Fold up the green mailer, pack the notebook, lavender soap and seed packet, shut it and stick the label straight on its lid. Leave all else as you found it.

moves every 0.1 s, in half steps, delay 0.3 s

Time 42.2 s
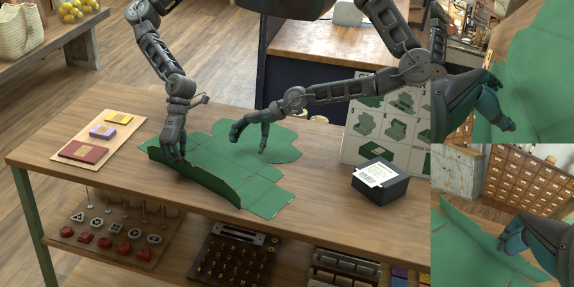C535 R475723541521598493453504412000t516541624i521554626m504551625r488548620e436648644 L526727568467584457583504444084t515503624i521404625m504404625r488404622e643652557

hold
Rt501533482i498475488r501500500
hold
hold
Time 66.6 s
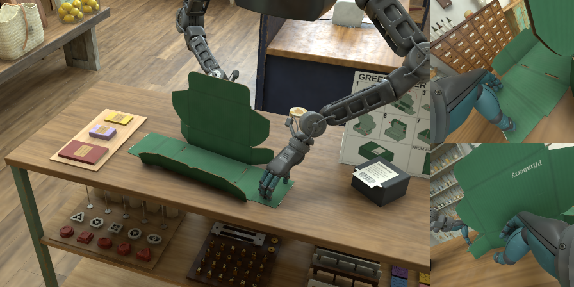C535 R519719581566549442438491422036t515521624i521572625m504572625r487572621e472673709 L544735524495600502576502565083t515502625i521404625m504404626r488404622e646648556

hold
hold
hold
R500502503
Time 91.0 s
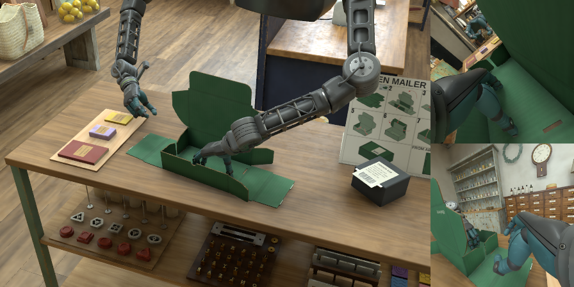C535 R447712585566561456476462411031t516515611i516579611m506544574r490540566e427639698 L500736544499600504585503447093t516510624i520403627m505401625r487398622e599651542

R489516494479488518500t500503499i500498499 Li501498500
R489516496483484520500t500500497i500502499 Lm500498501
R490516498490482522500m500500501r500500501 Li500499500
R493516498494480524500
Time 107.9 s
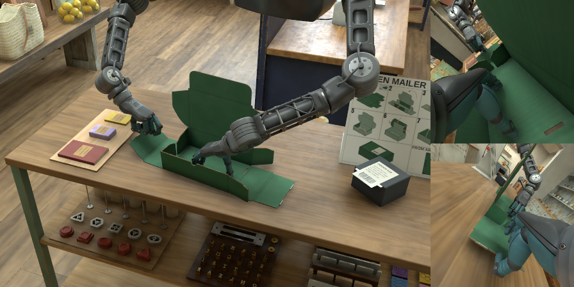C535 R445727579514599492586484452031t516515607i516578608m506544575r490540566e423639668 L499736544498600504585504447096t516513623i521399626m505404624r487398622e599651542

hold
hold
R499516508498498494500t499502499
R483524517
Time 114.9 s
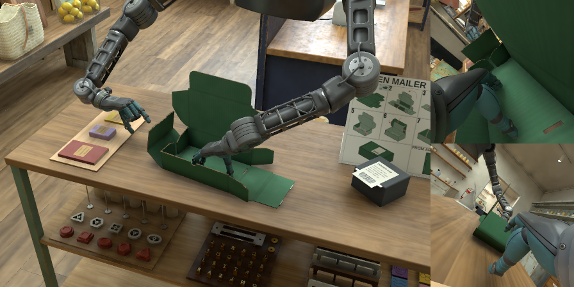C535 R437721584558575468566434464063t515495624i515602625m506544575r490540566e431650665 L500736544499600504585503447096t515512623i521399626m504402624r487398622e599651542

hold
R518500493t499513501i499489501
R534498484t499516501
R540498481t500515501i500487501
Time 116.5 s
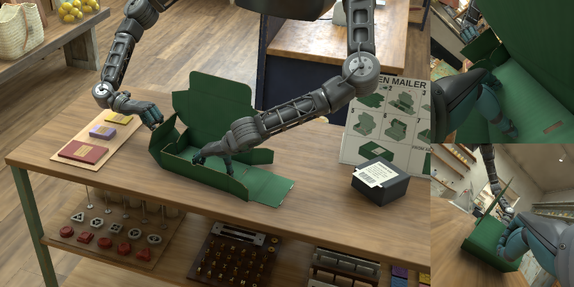C535 R456717573559574468565433465000t517541619i518552619m506544572r490540563e431652666 L500736544499600504585503447096t516512623i521399626m504402624r487398622e599651542

R523500490i499507501
R522500492
R522502494i500503500
R521504497i500501499
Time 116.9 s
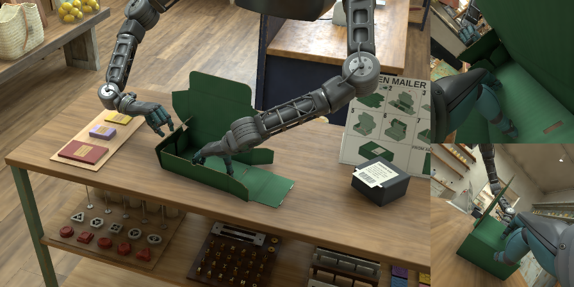C535 R461716570560573467564432465021t515522624i515572625m506544574r490540566e432653666 L500736544499600504585503447096t515512623i521399626m504402624r487398622e599651542

R518504500i500499499
R516504500501500502500
R514506498501500504500t500502500
R513508499505500509500t501507499i501493499m500500499r500500499
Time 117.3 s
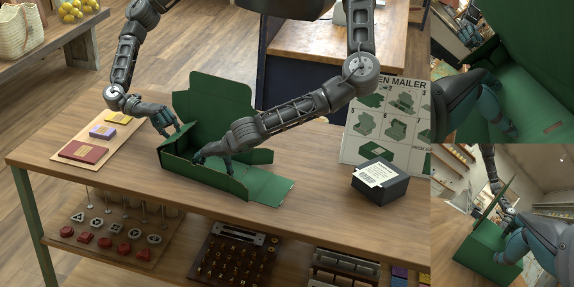C535 R466716568560573467564432465025t515521624i515577626m506544574r490540566e433653665 L500736544499600504585503447096t515512623i521399626m504402624r487398622e599651542

R508510501508500512500m500500497r500500498
R506510500509500516500i501493499r500500497
R506512500510500518500t500504500i500495500m500500497
R506512500511500519500t500503500i500495500r500501498
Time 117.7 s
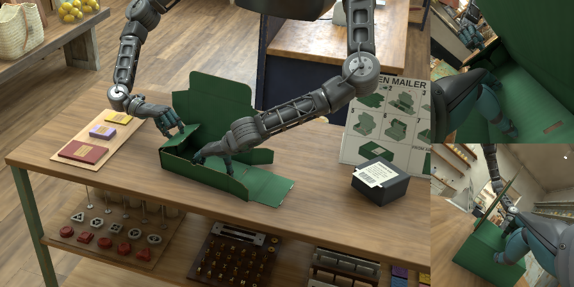C535 R469717567557576468567435464023t515522624i515576625m506544574r490540566e433653665 L500736544499600504585503447096t515512623i521399626m504402624r487398622e599651542

R506512500510500521500t500503500m500500498r500501498
R506512500511500522500t500504499i500494499m500500498r500501498
R507512499513502524500t500503500m500500497r500500497
R509512498514502525500t500501500i501496499r500500498e484468479
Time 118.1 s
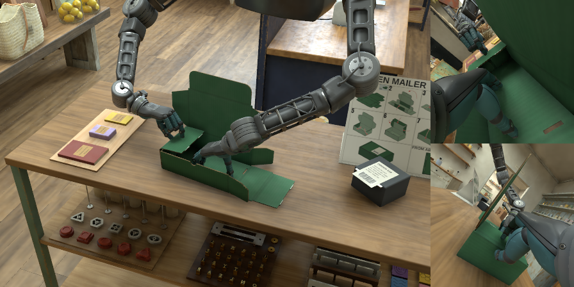C535 R469720567547585474574447460015t515528623i515571625m506544570r490541563e430650665 L500736544499600504585503447096t516512623i521399626m504402624r487398622e599651542

R507514499514500522500t500499501i501498500
R503510500509500513500t500498500i500499500m500500501r500500501
Ri500501501m500500502r500500502
R501504504501500502500t500498500m500500503
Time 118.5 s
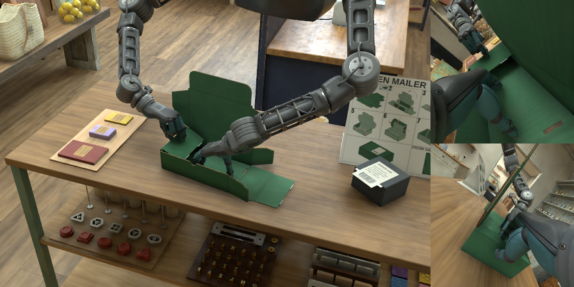C535 R470722567531593482582464455012t515529623i515569625m506544567r490541560e427644662 L500736544499600504585503447096t515512623i521399626m504402624r487398622e599651542

Rt500493501i500504501r500499505
Ri499504500m500500502r500499505
Rm500500502
Rm500500504
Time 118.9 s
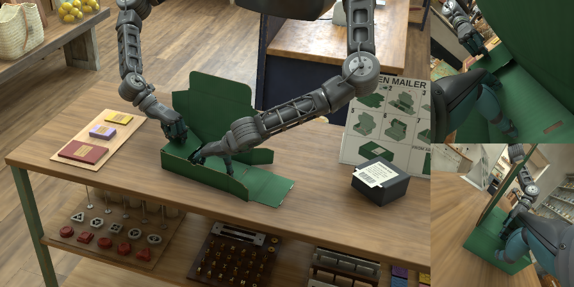C535 R470723567525596486584471454015t515527623i515570625m506543569r490541561e426642660 L500736544498600504585503447096t516512623i521399626m504402624r487398622e599651542

hold
L503502503500500500500
Ri500499500
R501500502
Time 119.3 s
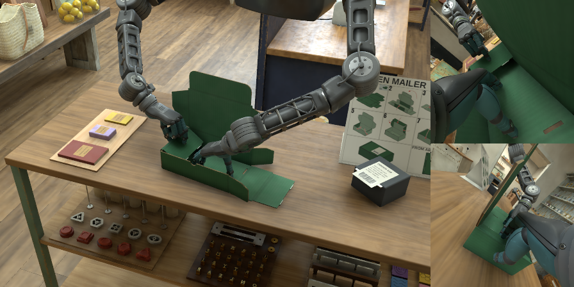C535 R470723567525596486584471454023t515521624i515574625m506543572r490540566e426642660 L500736544499600504585503447096t516512623i521399626m504402624r487398622e599651542

Ri501498500 L500502503
hold
Ri501498500
Ri500497500 L501508502
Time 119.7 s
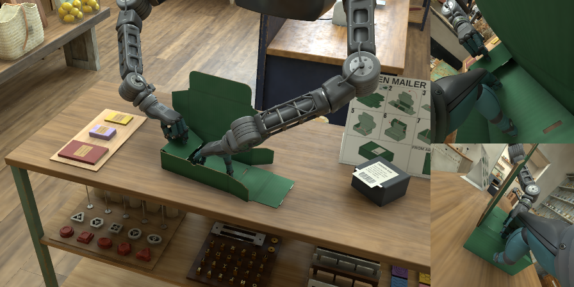C535 R470723567525596486584471454023t515521624i514575625m506543574r490540566e426642660 L500736544499600503585503447095t515510624i521399626m504400625r487398622e599650542

R500506503 L505518503503500500500
L508524506
R501498502 L501500502500500500500
R501498502
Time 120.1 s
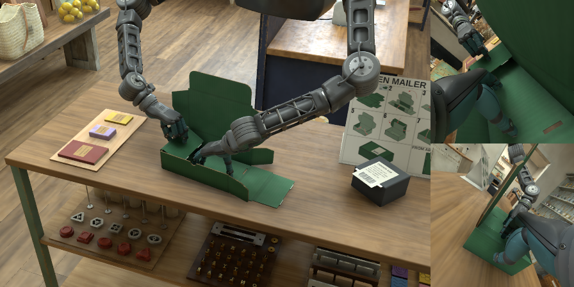C535 R470723567525596486584471454023t515521624i515574625m506543574r490540566e426642660 L500736544499600503585503447096t515510623i521399626m504400625r487398622e599651542

hold
hold
hold
R501504502 L507516502i500499500m500499500
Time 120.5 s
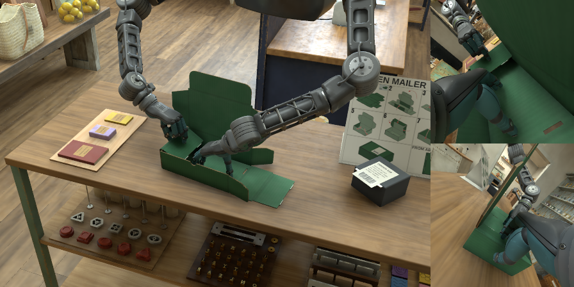C535 R470723567525596486584471454022t515521624i515573625m506543574r490540566e426642660 L500735544499600503585503447095t515509624i521399626m504400625r487398622e599651543

R500508503i501499501 L511526504503500500500t500497501
L514528504
L514528504t499495502
Ri500498500 Lt499494502m501499501
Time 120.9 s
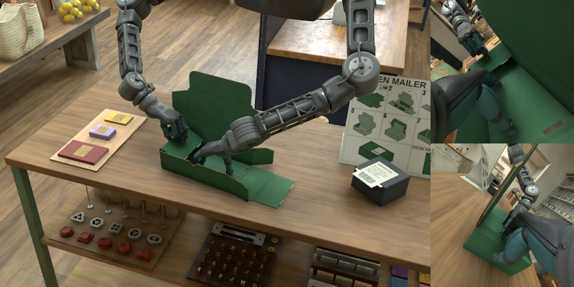C535 R470723567525596486584471454022t515521624i515573625m506543574r490540566e426642660 L499736544498600504585503447096t515510623i521399626m504399625r487398622e599651543

hold
Lt499494502
Rt500506500i500496499 Lt499493502m500499501
R501506504501500502500t500512500i500497499
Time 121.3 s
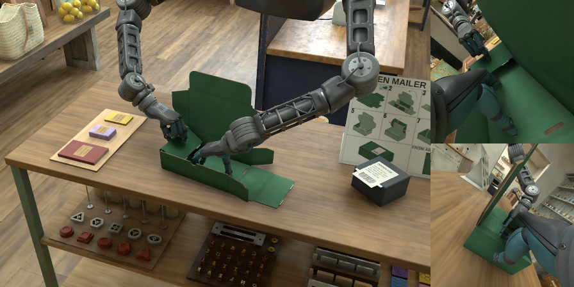C535 R470723567525596486584471454022t515521625i516573626m506543574r490540566e426642660 L499736544499600504585503447096t516510624i521398626m504399625r487398622e599651543

R500508503503500503500t500512500 Lt498493501
R498508504504500505500t500502499i500496499 Lt498493501
R497508505502500506500t501502498i501491498m500500499r500500499 Lt498492501
R497506505502500506500t500502498i501488498m500500498r500500498
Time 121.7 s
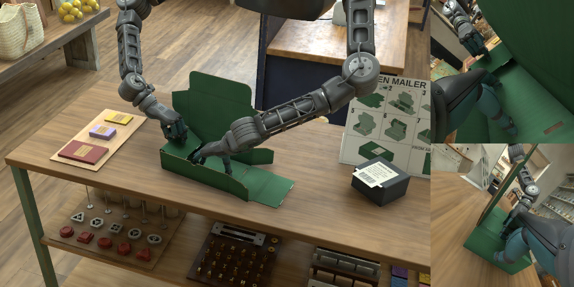C535 R470723567525596486584471454017t515526625i515572626m506543574r490540566e426642660 L499736544499600504585503448096t516509624i521398626m504398625r487398622e599651543

R495506507t501504499m500500497r500500497 Lt498491502
R494506508t500503500 Lm500501501
R492506509 Lt498491502
R491506508
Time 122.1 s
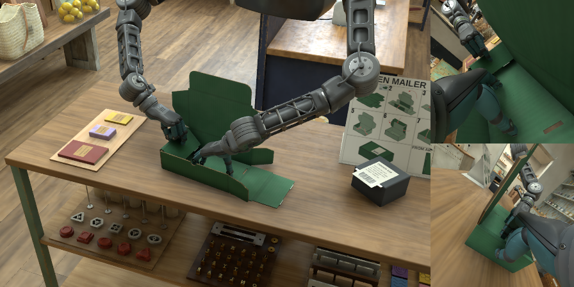C535 R470724567522597488585475454012t515531623i515571625m506544573r490540565e426641659 L500736544499600503585502448096t516509624i521398626m504398625r487398622e599651543

R491506508 Lt497490502m499502502
R489504509
Rt500501499i501490498m500500499r500501499
R491502508t500502499i501488498 Lm500503501
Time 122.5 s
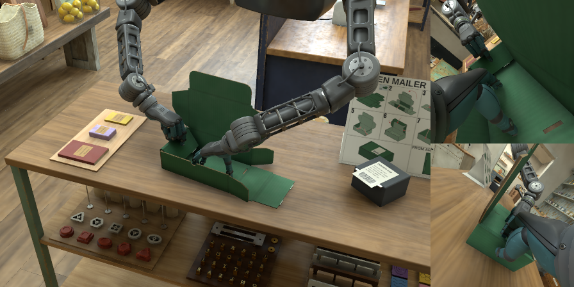C535 R469725567522597488585475454009t516533623i515570625m506544571r490540563e426641660 L500736544499600503585502448096t516509624i521398626m504397625r487398622e599651543

R492502507t500503499i501487497m500500499
Rt500504499i502486497m500500499r500500499 Lt497490502m500504501
R498500504500500500500t500505499i502485496m500500499 L498502504500500500500
Rt500505499i502484496m500500499r500500499
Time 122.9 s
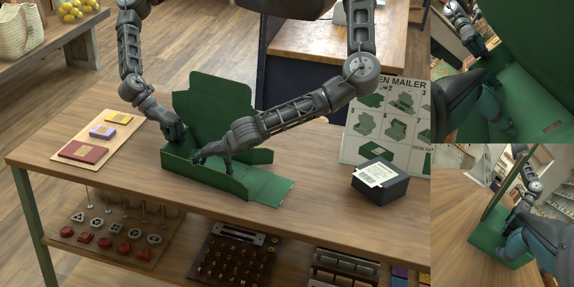C535 R468725568522597488585475454008t516534623i515570626m506544570r490541562e426642660 L500736544499600504585503447096t515508624i521398626m504397626r487398622e599651543

R498500504t501507498i502486496m500500499r500500499 L498504504
Rt501510497i502486496r500500499
Rt501511496i502486496m500501499r500500499 Lt501498501m500500499
Rt501513496i502485496
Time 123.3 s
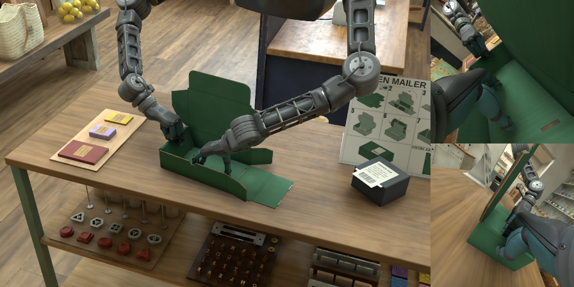C535 R468726568522597488585475454003t516536622i515565625m507543569r490541562e426642660 L499735544499600503585502448088t513502625i521398626m504400626r487398622e599651542

Rt501513495i503484495m500501499r500501499 Lt502500500m500499499
R498500501t501514495i503483495m500500499 L507514502t502501500m500498500
R496500501t501516494i503481494r500500499 L511528504504500502500t502502500
R496500501503502500500t502517494i503480493m500500499r500500499 L514534504t503502500m500499500
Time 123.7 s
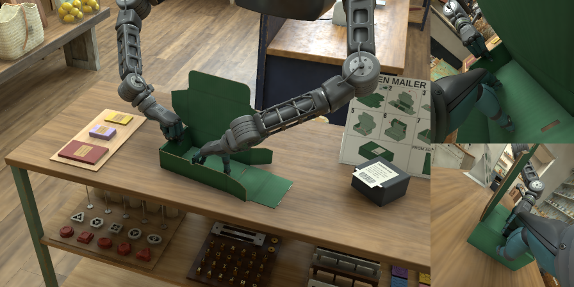C535 R468726568521597488585475454002t516537622i515564625m507544568r490541560e426642660 L499735545499600503585502448088t513502626i521398626m504401626r487398622e599651543

Rt501517493i503477491m500500499 L518534503504500502500t503502500
Rt502518493i504475491r500500499
Rt501519492i504474490m500500499
Lt503502499
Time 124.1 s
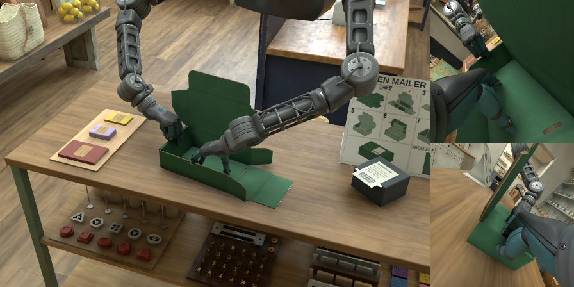C535 R468725568522597489585476453000t516539622i516564625m507544567r490542559e426641660 L499735545499600504585502448092t513505625i521398626m504399625r487398622e598651543

Rt502521490i504472488m500500499r500501499 Lt503502499
Lt504502499
R497498503496500495500t502523489i505471487m500501499r500501499 Lt504502499
R495496504494500490500i505470487m500501498r500500499 Lt504503500
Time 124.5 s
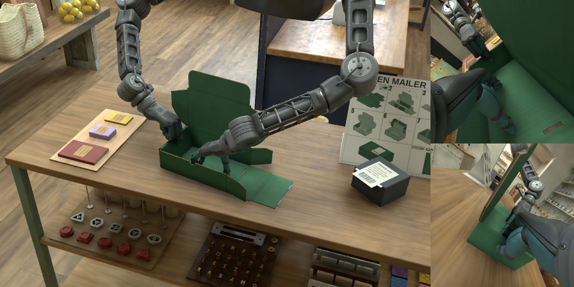C535 R468725568522597489585476453000t516539622i515564625m507544566r490542558e426641660 L499735545500600503585502448092t514506625i521398626m504399625r487398622e598651543

R495494504492500485500t502524488i505469486
R495492504491500484500t502525488i504468485r500500499
R495490504490500482500 Lt504504499
R494488502490500482500
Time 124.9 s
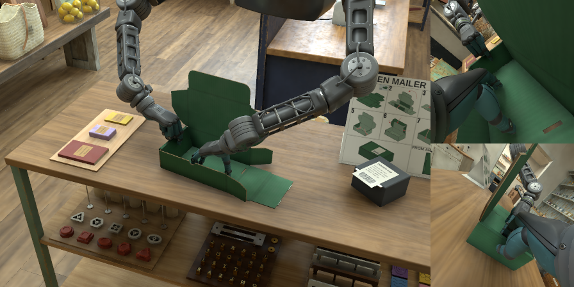C535 R467725568525596487584472454000t517539622i517564626m507545564r490543557e427643661 L499735544500600503585502447093t514506624i521398626m504398625r487398622e598651543

R495488504492500488500
L520534504504500502500t504505499
hold
Lt504505499
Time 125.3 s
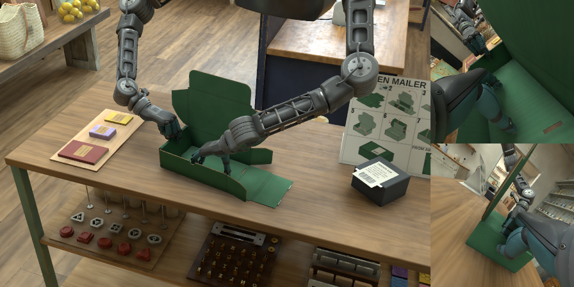C535 R467725568536591481580459456000t516540622i516564626m507545563r490543556e428647663 L499735544499600504585503447093t514506624i521398626m504399625r487398622e598651543

R498494501501500502500 Lm499500501
R500498500505500509500 Lt504505499
R501502502506500513500 Lt505505499m499500501
R501504502506500513500 Lt505505499
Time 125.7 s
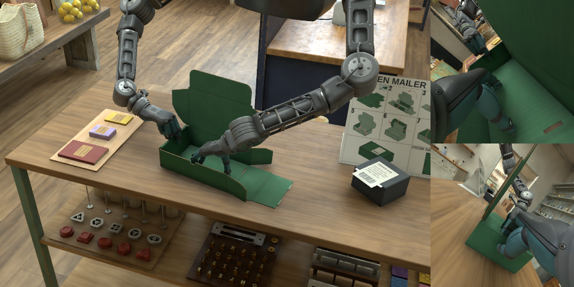C535 R467724568538590480579457457000t516541622i516563625m507545563r490543556e429647663 L498735545499600504585503447093t515506624i521398626m504399625r487398622e598651543

R501506502506500510500 Lm499499501
R501510502 Lt505505499m499499501
R501514502501500504500
R500520503 Lm499498501
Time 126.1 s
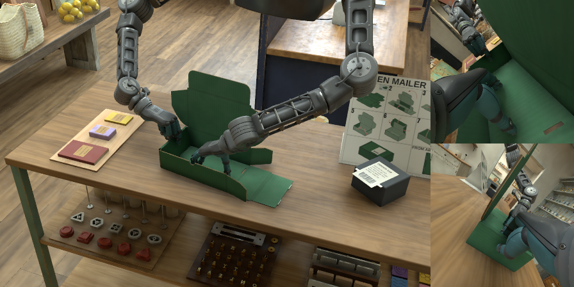C535 R467725568530594484582466455000t516541622i516563625m507545563r490543556e428645662 L498735545499600504585503447093t515507624i521398626m504400625r487398622e598651543

R501524504
R501528504501502502500 Lm500497500
R503534503t502522489r500501499
R503538503 Lm500496500
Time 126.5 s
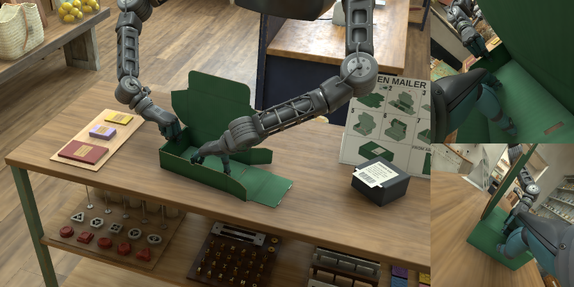C535 R467726568528595485584469455000t517541622i516563625m507545563r490543556e427644661 L498735545499600504585503447094t515508624i521398626m504400626r487398622e598651543

R504536505 Lt505503499
Lm499495500
R507534505 Lm499495500
Lt504502500m499495500
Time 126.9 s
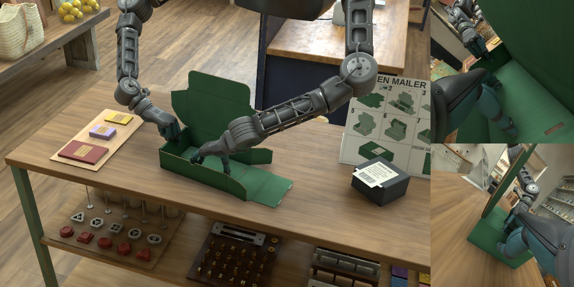C535 R467727568528595485583468455000t518544620i516565625m507545563r490544556e428645661 L498736545499600504585503447094t515509624i521398626m504401626r487398622e598651543

hold
Lm499495500
Lt504501500
R507528505501502502500
